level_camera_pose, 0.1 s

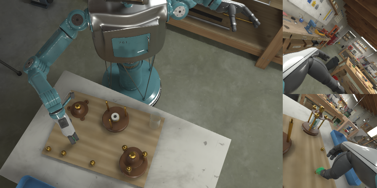R -306 1298 397, 1 100 1, 42 0 -91, 47, tips 15 15 125, 24 77 126, 6 78 125. L 410 937 720, 37 15 -92, -89 -23 -40, 96, tips 15 12 123, 21 -106 124, 4 -106 125. Camera 1437, 0 91 42, 100 0 0
R423825349501600501542500409047t500500500i500500500m500500500 L602734430537515408411477460096t500500500i500500500m500500500

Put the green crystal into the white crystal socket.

R420830347500600500533500406047
